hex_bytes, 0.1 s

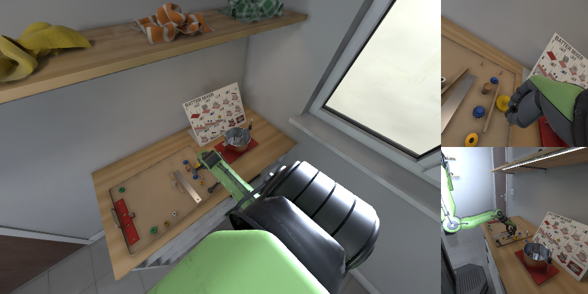R -95 711 416, -1 100 1, -42 -2 91, 11, tips 15 33 124, 24 58 126, 6 58 125, -10 42 56. Base. Head -41 53. Camera 800, 0 79 61, 100 0 0

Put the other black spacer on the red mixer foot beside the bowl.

7838667187EF7FC87BFFF800800800800800800800800800800800800800800800800800
